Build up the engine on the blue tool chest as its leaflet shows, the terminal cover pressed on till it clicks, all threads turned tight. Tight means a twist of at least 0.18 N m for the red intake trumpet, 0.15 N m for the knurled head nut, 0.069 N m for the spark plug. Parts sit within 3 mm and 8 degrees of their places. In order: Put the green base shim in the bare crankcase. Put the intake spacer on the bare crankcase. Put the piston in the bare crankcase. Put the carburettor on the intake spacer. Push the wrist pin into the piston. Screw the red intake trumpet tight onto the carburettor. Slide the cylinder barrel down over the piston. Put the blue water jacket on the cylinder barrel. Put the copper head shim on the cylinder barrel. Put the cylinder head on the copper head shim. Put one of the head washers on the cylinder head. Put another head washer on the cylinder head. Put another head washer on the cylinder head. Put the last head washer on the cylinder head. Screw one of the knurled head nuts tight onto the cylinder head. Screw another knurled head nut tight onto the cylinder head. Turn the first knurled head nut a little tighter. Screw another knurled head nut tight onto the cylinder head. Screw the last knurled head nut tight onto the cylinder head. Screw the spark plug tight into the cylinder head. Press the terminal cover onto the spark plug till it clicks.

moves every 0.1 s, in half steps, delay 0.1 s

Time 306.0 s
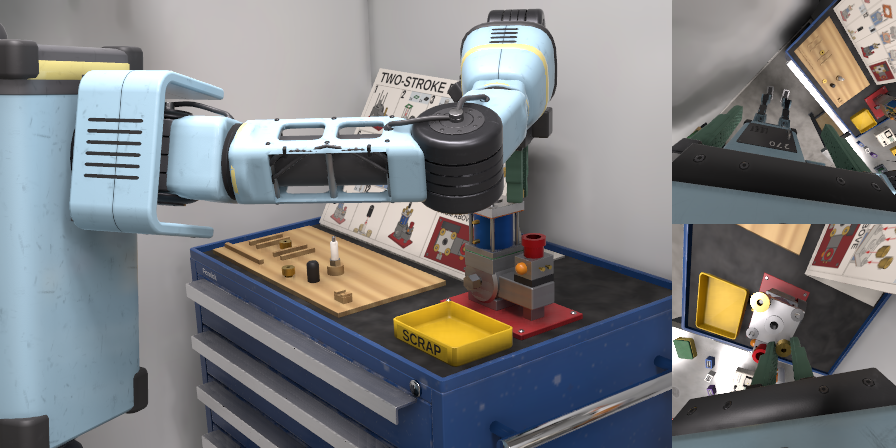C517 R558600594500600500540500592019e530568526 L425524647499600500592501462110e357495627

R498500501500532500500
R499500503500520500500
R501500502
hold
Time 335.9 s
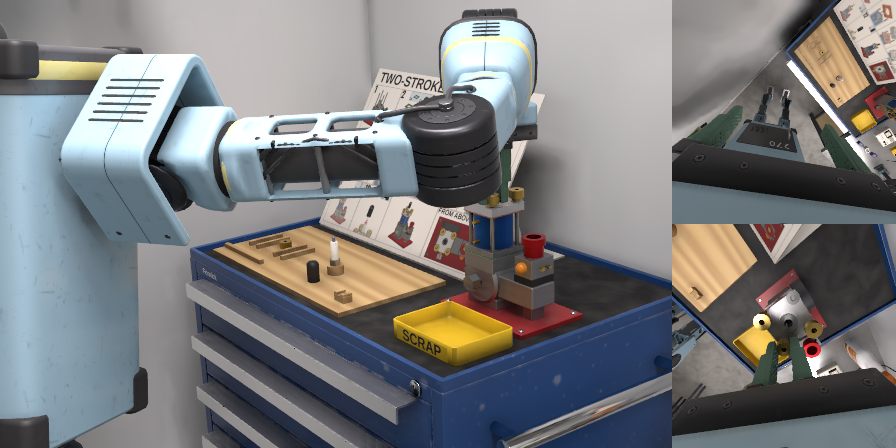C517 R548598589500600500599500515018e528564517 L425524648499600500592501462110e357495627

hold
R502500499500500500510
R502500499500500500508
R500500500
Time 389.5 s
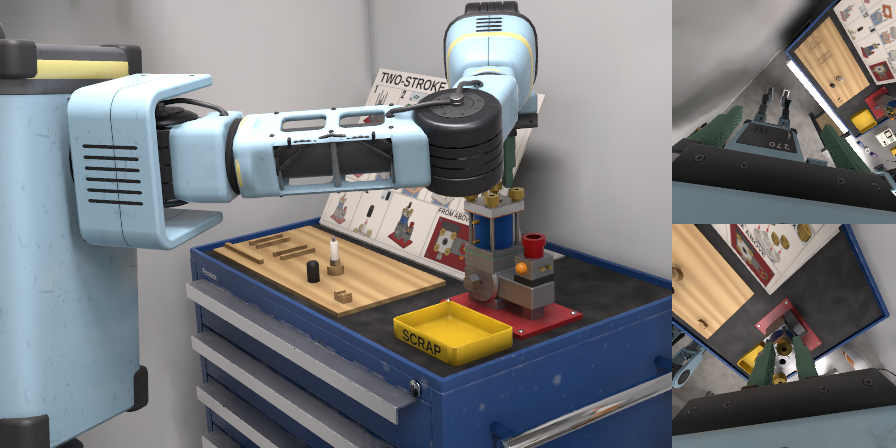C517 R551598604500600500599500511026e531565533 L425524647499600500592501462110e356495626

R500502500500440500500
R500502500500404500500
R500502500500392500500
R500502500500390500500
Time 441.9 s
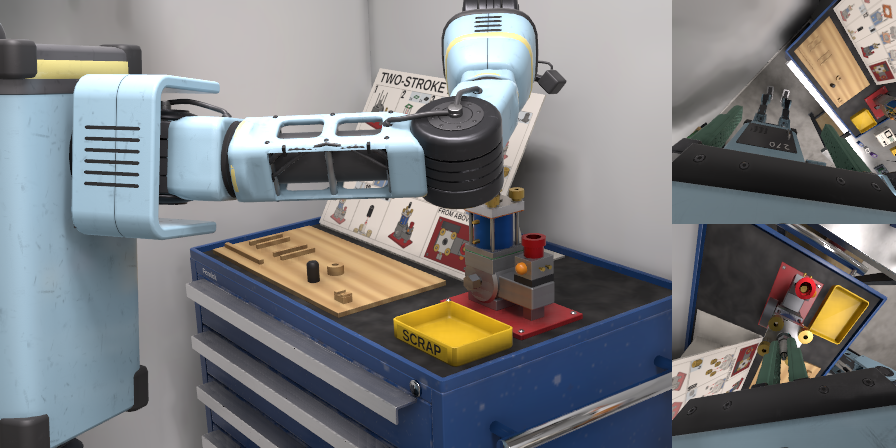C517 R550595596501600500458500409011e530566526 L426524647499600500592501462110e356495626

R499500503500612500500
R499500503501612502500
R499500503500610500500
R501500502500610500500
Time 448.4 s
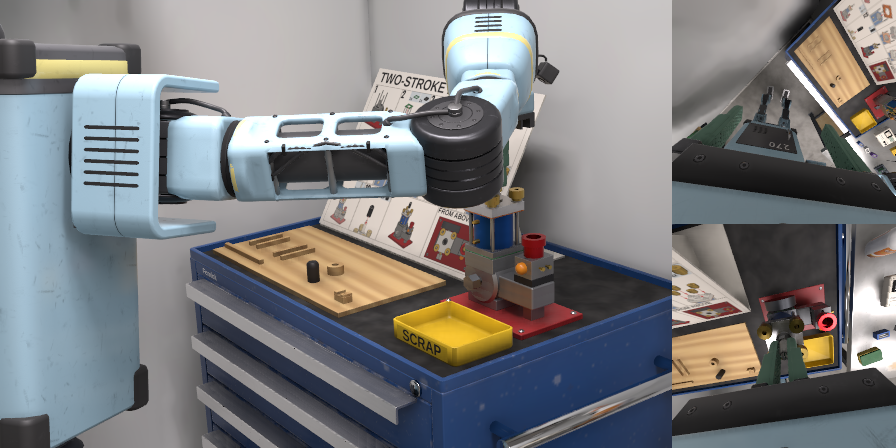C517 R550595596500600500548500412011e530566526 L425524648499600500592501462110e356495626

R500502500500610500500
R501502502500610500500
R501502502500612500500e500494496
R500502500500612500500
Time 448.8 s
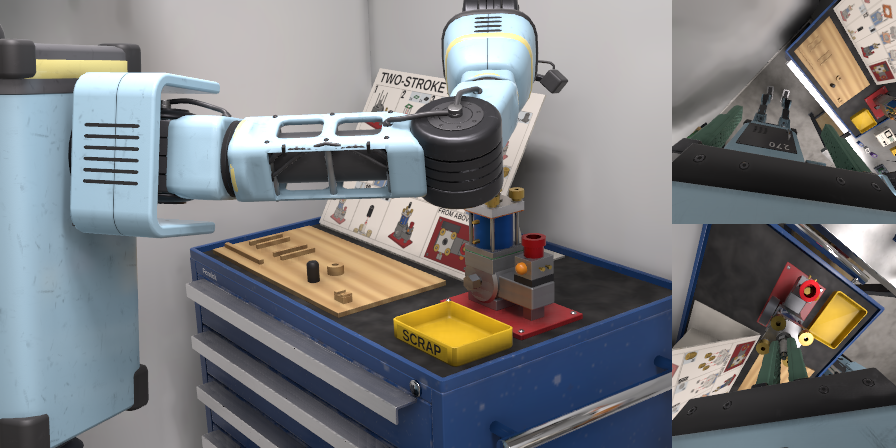C517 R550595596500600500468500405011e530566527 L425524647499600500592501462110e356495626

R500502500500612500500
R501502502500610500500
R501502502500610500500
R501502502502612499500
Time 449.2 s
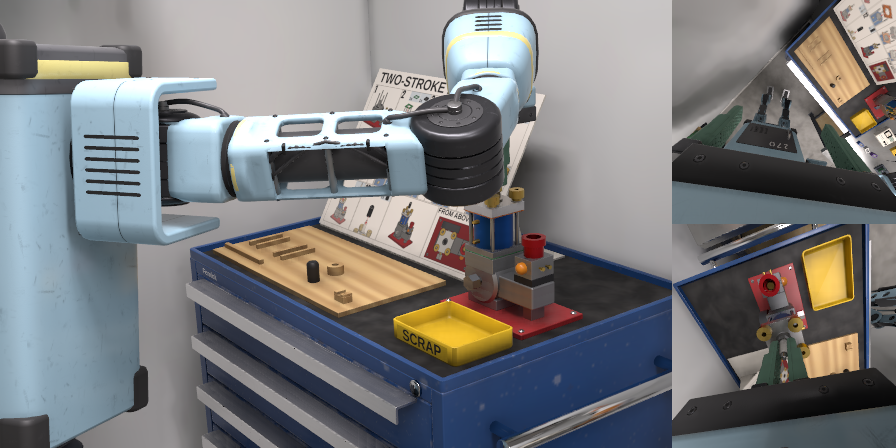C517 R550595596500600500408500460011e530566526 L425524647499600500592501462110e357495626

R501502502500612500500
R501502502500610500500
R501502502502610499500
R501502502500610500500
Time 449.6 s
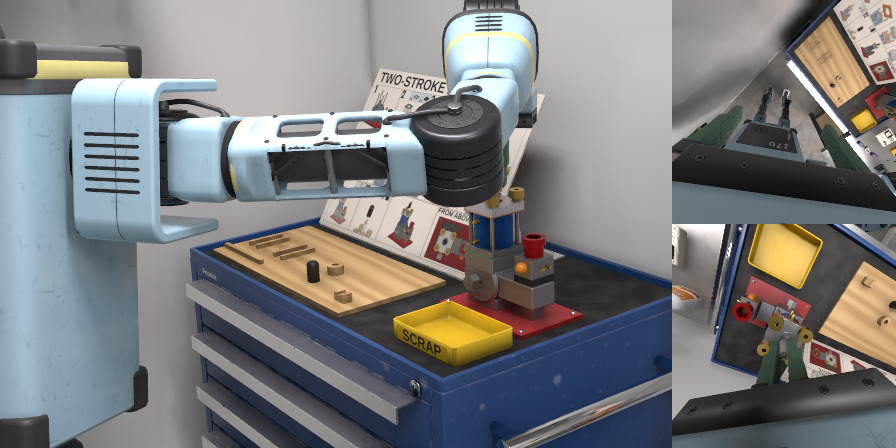C517 R550595596500600500409500542011e530566526 L425524647499600500592501462110e357495626

R501502502500612500500
R501502502502612499500
R501502502500610500500
R501502502500610500500
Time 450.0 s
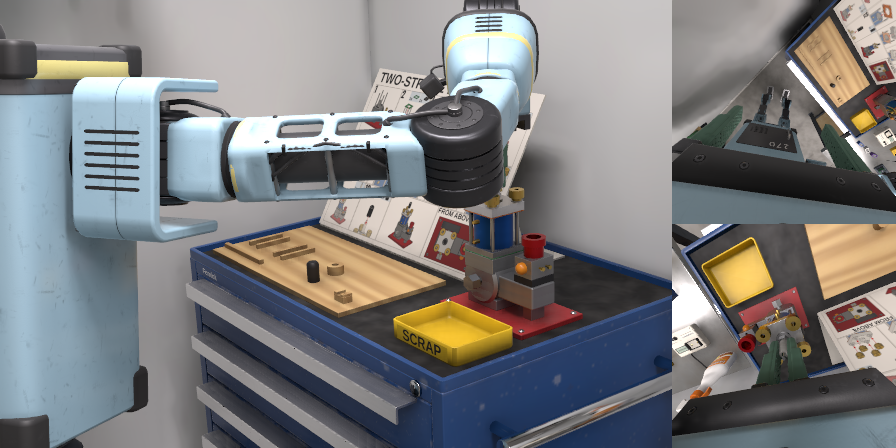C517 R550595596500600500470500595011e530566526 L425524647499600500592501462110e357495626

R501502502500612500500
R501502502500610500500
R501502502500610500500e499494494
R501502502500612500500
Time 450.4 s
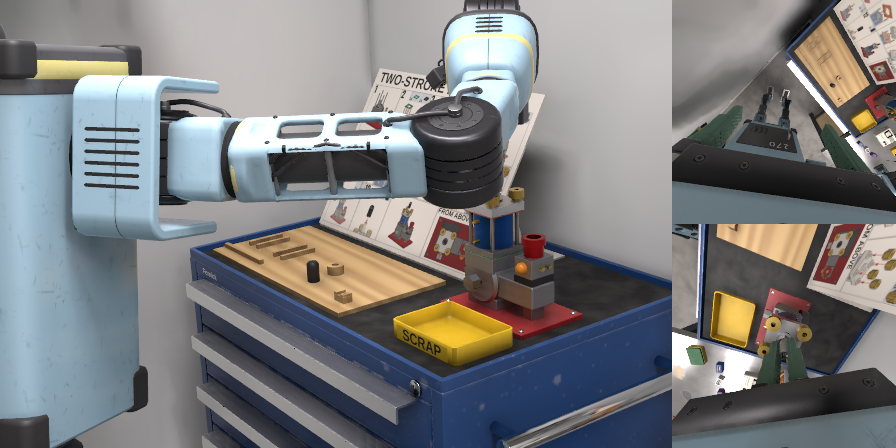C517 R550595596500600500550500586011e530566527 L425524647499600500592501462110e357495626

R500502500500612500500
R500502500500602500500
R501502502500564500500
R501502502500524500500
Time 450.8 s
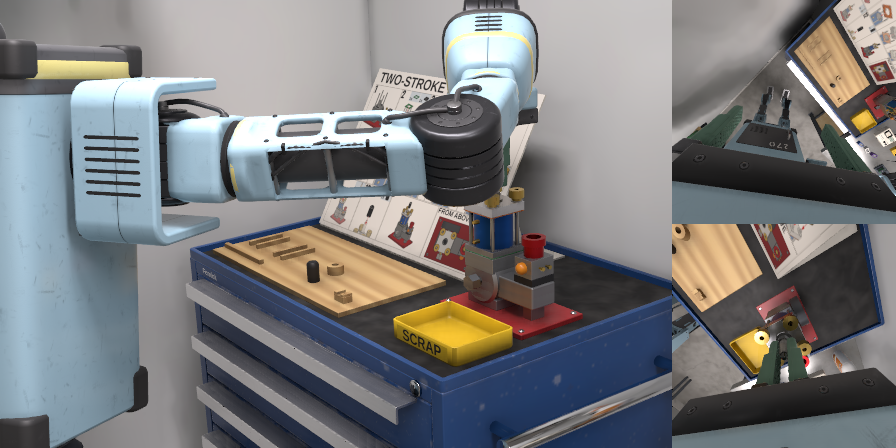C517 R550595596500600500597500523011e530566526 L425524648499600500592501462110e357495626

hold
hold
R500502500500500500510
R500502500500500500507
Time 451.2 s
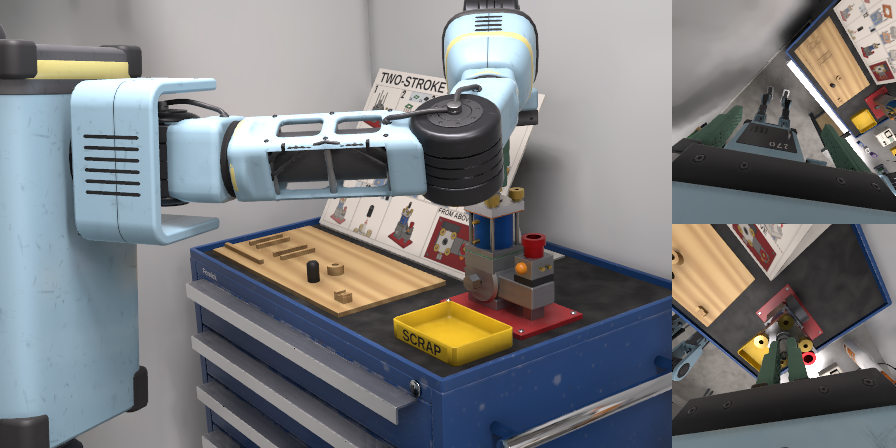C517 R550595596500600500599500512011e530566526 L425524647499600500592501462110e357495626

hold
hold
R500498500500492500500
R500500500500454500500
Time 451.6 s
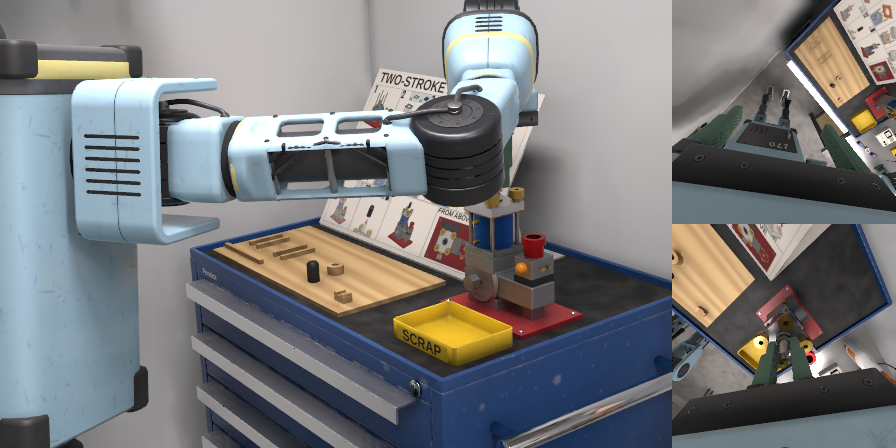C517 R550595596500600500599500512018e530566526 L425524648499600500592501462110e357495626

R501500502500414500500
R500500500500398500500
R500500500500394500500
R500500500500394500500
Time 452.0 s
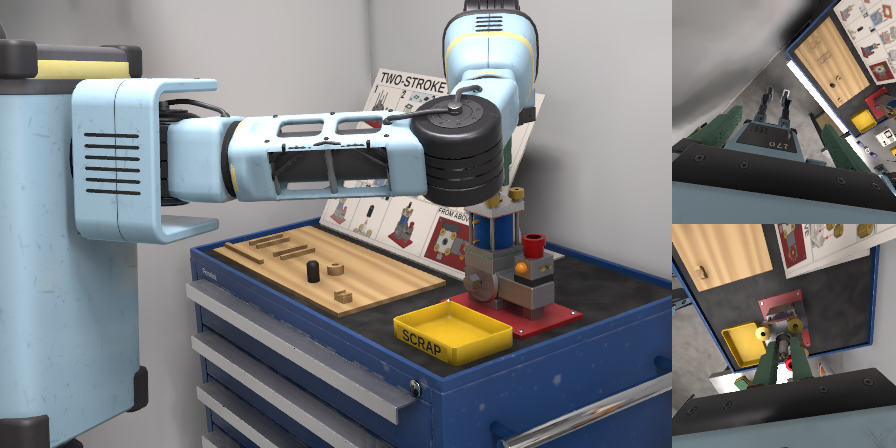C517 R550595596500600500579500561018e530566526 L425524648499600500592501462110e357495626

R500500500500394500500
R500500500500394500500
R500500500500394500500
R500500500500394500500
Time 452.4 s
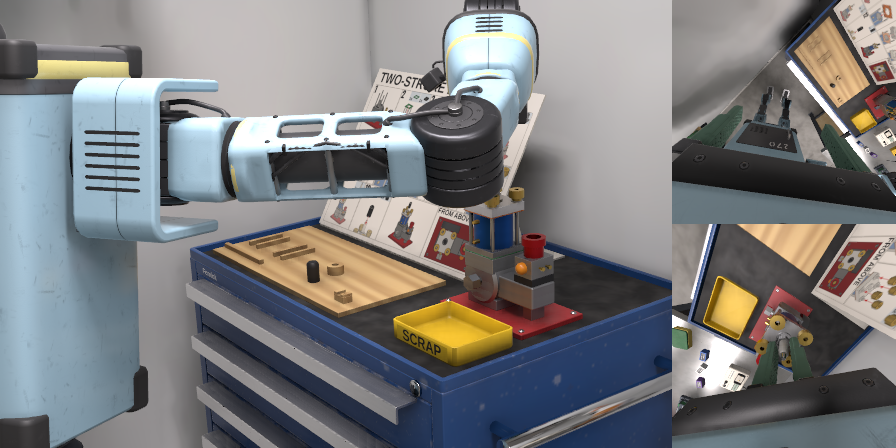C517 R550595596500600500512500599018e530566527 L425524648499600500592501462110e357495626

R500500500500394500500
R500500500502394499500
R500500500502394499500
R500500500500394500500e499496498
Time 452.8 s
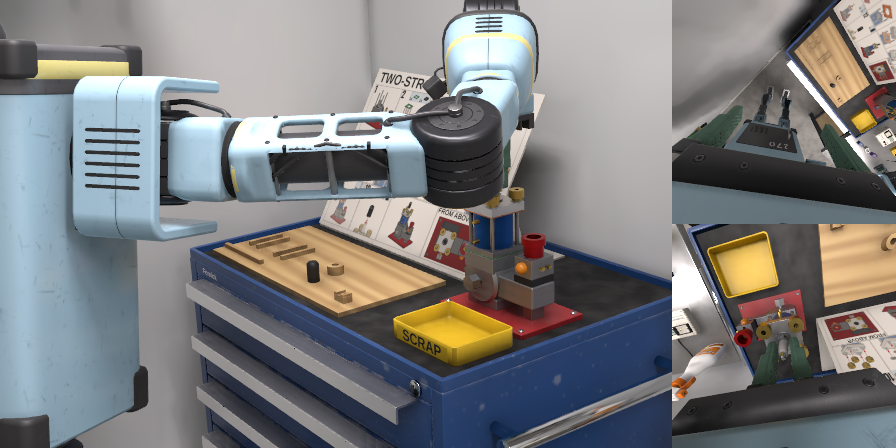C517 R550595596500600500437500578018e530566527 L425524648499600500592501462110e357495626

R500502500500394500500
R500500500500394500500
R500502500499392498500
R500500500500394500500
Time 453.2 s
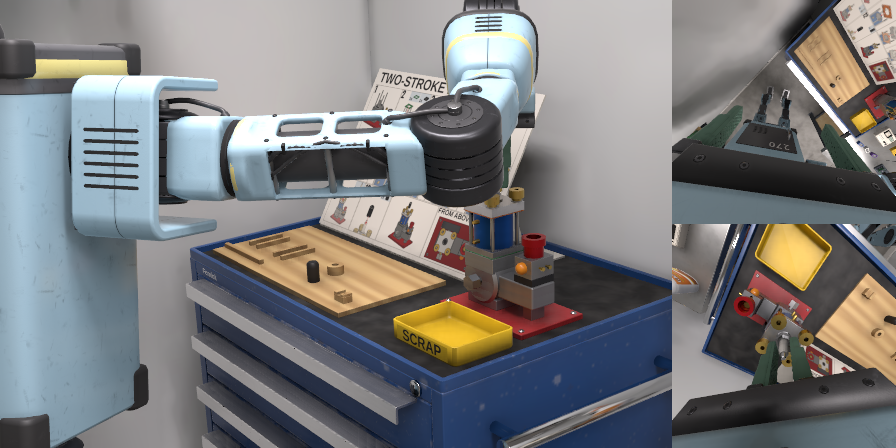C517 R550595596500600500400500509018e530566526 L425524648499600500592501462110e356495626

R502500499500394500500
R502500499500394500500
R500500500500394500500
R500500500500392500500
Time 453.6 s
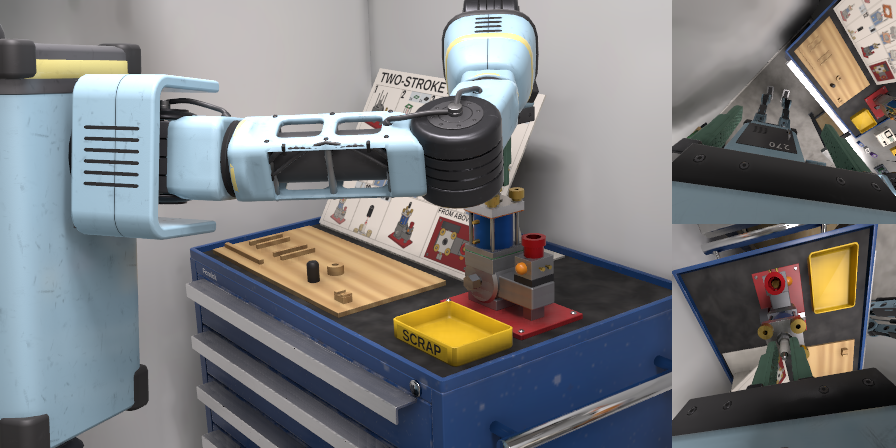C517 R550595596500600500424500435018e530566526 L425524648499600500592501462110e356495626

R500500500500394500500
R500500500500394500500
R500500500500400500500
R500500500500438500500
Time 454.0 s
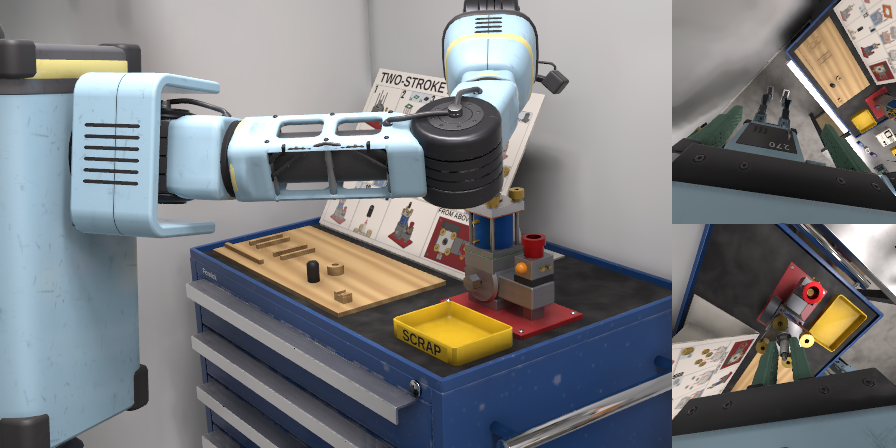C517 R550595596500600500494500400018e530566526 L425524648499600500592501462110e356495626

R500500500500478500500
hold
hold
R500500500500502500482
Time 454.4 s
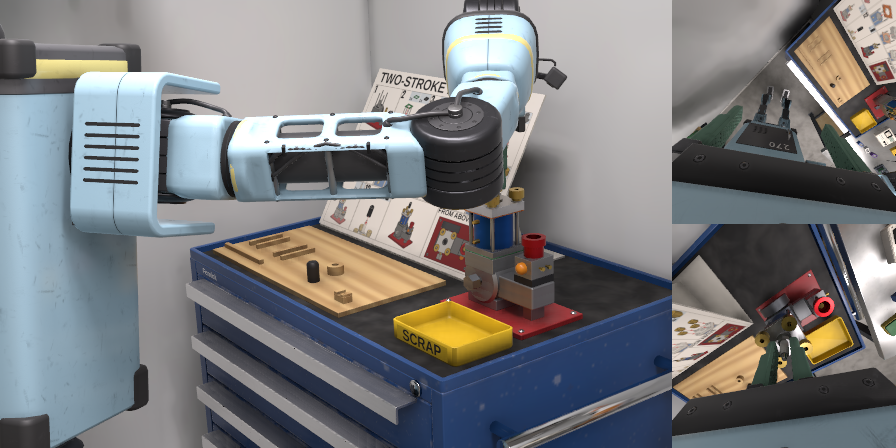C517 R550595596500600500522500402018e530567526 L425524648499600500592501462110e356495626

hold
R500500500500500500500
hold
R500500500500506500500e501494502
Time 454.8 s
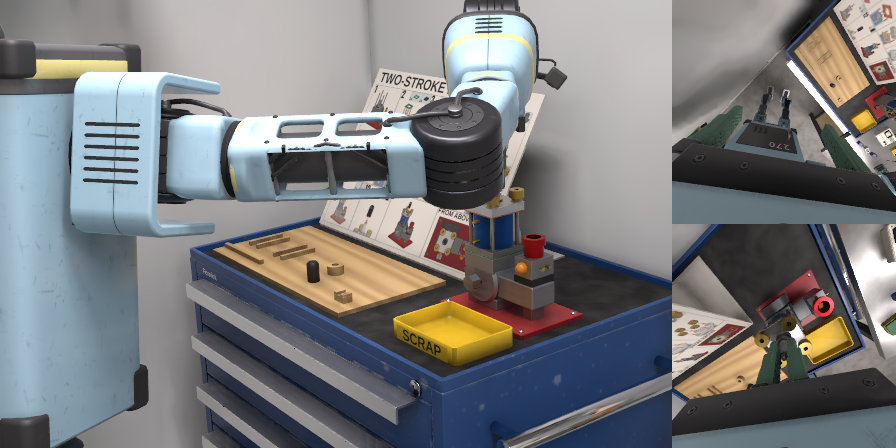C517 R550595596500600500522500402011e530566526 L425524647499600500592501462110e356495626

R500500500500544500500e501494502
R500500500500582500500
R500500500500598500500
R498500501500602500500
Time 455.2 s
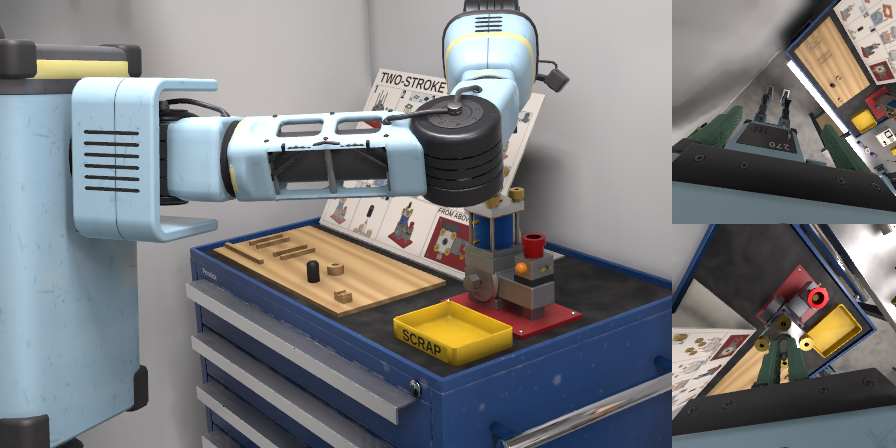C517 R550595596500600500490500400011e530566526 L425524648499600500592501462110e357495626

R498500501500604500500
R499500503500604500500
R499500503500602500500
R501500502500602500500
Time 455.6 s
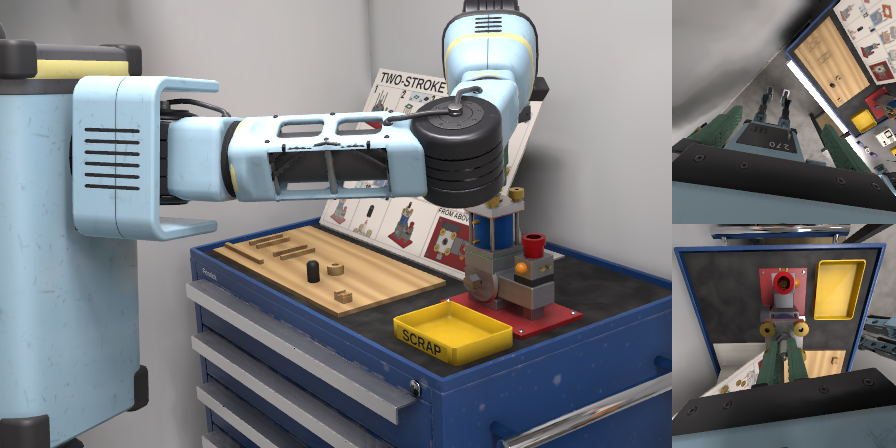C517 R550595596501600500423500436011e530566526 L426524647499600500592501462110e357495626

R501500502500604500500
R501500502500604500500
R501500502500604500500
R501500502500604500500
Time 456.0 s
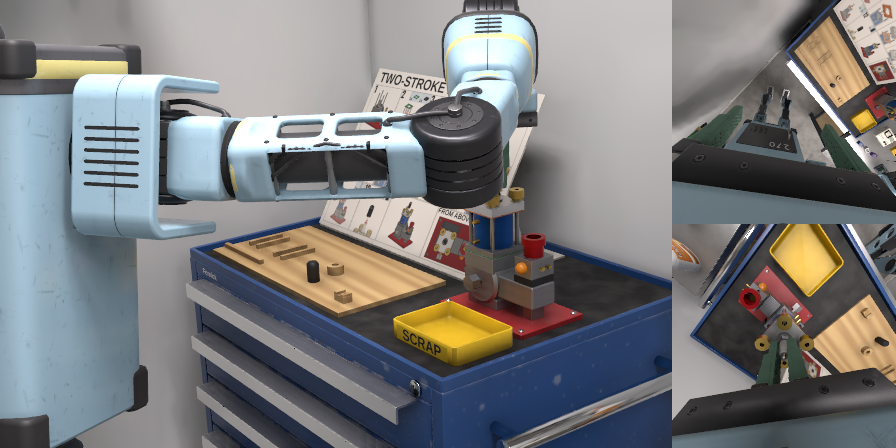C517 R550595596500600500400500507011e530566526 L425524647499600500592501462110e356495626

R501500502500602500500e499492494
R501500502502602499500
R501500502500602500500
R501500502500600500500
